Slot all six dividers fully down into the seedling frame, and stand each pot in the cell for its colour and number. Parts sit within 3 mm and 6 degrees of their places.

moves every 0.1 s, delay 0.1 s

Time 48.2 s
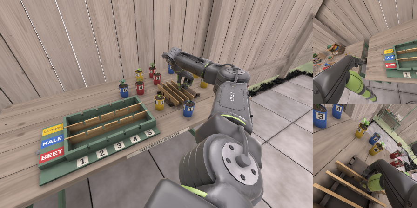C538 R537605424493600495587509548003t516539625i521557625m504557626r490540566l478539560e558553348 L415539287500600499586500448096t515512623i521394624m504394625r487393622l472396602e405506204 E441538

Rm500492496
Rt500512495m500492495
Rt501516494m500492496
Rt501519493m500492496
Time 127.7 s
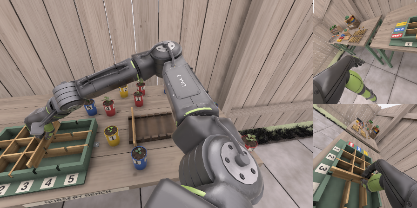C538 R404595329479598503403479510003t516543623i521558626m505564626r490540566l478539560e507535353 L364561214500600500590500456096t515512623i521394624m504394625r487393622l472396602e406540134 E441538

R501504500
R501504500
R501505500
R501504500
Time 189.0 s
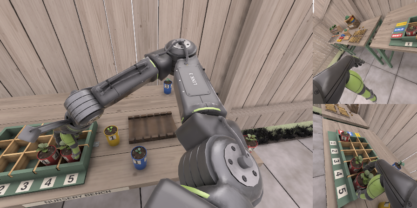C538 R430594316489598485419500559064t515508624i524587626m506586625r490540566l478539560e517534354 L364561214500600500590500456096t515512623i521394624m504394625r487393622l472396602e406540134 E441538

R508460509
R518468523500501500500e532495498
R527481535500503499500e544508501
R532491542501504499500e548519501
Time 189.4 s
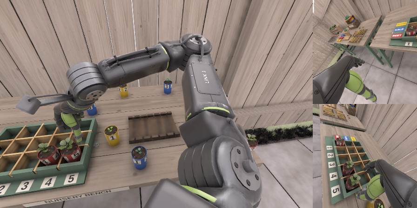C538 R434581322489598485420500560067t515506624i524588626m506588625r490540566l478539560e526531354 L364561214500600500590500456096t515512623i521394624m504394625r487393622l472396602e406540134 E441538

R533497544501504499500e545523498
R533499544501504499500
R533500544502505499500
R533499543502505499500
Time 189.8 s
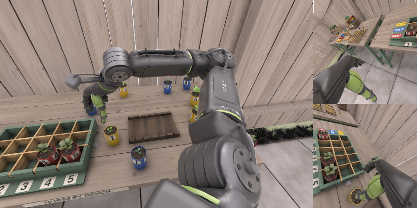C538 R449579342489599487424500565067t515506624i524588626m506588625r490540566l478539560e545540353 L364560214500600500590500456096t515512623i521394624m504394625r487393622l472396602e406540134 E441538

R533499543501505499500
R532499544501504499500
R532499544501504499500
R532499543501505499500
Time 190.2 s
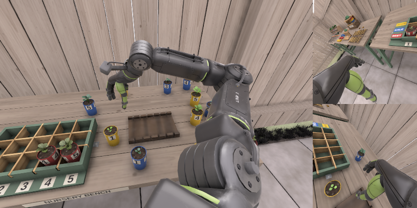C538 R464579362490599489429500570067t515506624i524588626m506588625r490540566l478539560e559551348 L364560214500600500590500456096t515512623i521394624m504394625r487393622l472396602e406540134 E441538

R532499543502505499500
R532499544502505499500
R532499544501505499500e508513493
R532499543501504498500
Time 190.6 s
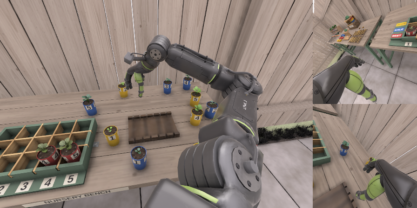C538 R476579378490599492433500575067t515506624i524588626m506588625r490540566l478539560e566557344 L364560214500600500590500456096t515512623i521394624m504394625r487393622l472396602e406540134 E441538

R532499543502504499500
R532500543502505499500
R532499543501505499500
R531498544501505498500
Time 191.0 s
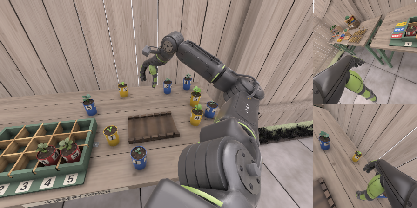C538 R492579400491599493439500579067t515506624i524588626m506588625r490540566l478539560e568560342 L364560214500600500590500456096t515512623i521394624m504394625r487393622l472396602e405540134 E441538

R531498544502505498500
R532499543502505499500
R531499542502504499500
R529500539501504499500
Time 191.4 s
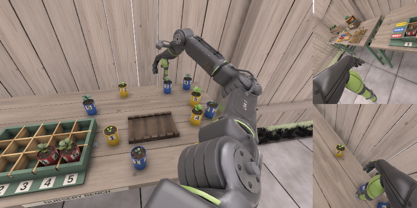C538 R505579417493600495444500583067t515506624i524588626m506588625r490540566l478539560e566557344 L364560214500600500590500456096t515512623i521394624m504394625r487393622l472396602e405540134 E441538

R524502534501503499500
R516506524
R509509513
R504506504
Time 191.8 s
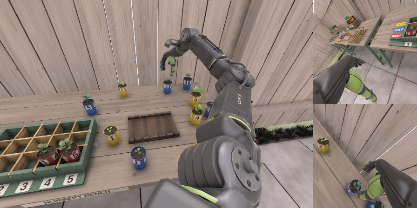C538 R516582432494600496447500585067t515506624i524588626m506588625r490540566l478539560e561552347 L364560214500600500590500456096t515512623i521394624m504394625r487393622l472396602e405540134 E441538

R501501500
hold
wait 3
R498499498
hold
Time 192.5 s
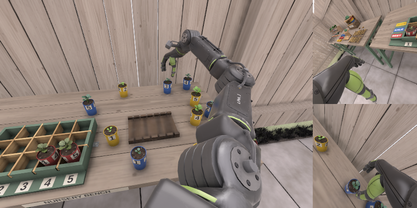C538 R517583433494600496447500585067t515506624i524588626m506588625r490540566l478539560e560552347 L364560214500600500590500456096t515512623i521394624m504394625r487393622l472396602e405540134 E441538

R499498498
hold
R499498499
hold
R500500495
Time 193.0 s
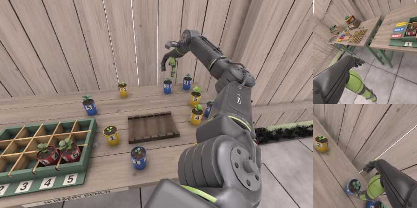C538 R516583432494600496447500585067t515506624i524588626m506588625r490540566l478539560e561552347 L364560214500600500590500456096t515512623i521394624m504394625r487393622l472396602e405540134 E441538

R502502489
R503510488
R502522492
R500528497e507510496 Le500500499
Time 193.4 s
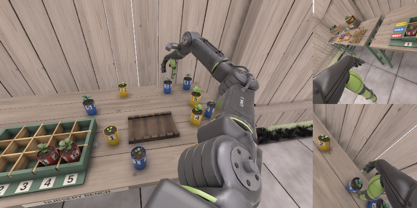C538 R517585429494600496447500585067t515506624i524588626m506588625r490540566l478539560e564555345 L364560214500600500590500456096t515512623i521394624m504394625r487393622l472396602e405540134 E441538

R500527499
R499520500
R500515499500501499500
R499507499
